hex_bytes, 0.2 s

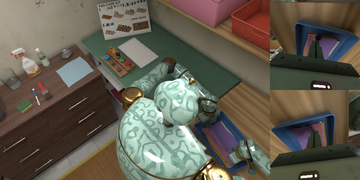R 348 1173 399, -6 99 13, -91 0 -41, 2. L 259 1173 601, 7 99 -14, 91 0 41, 2. Base. Camera 1237, -11 79 61, 99 14 0

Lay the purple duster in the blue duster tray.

81887D89D800800800FF88187858A1800800800FC5800800800
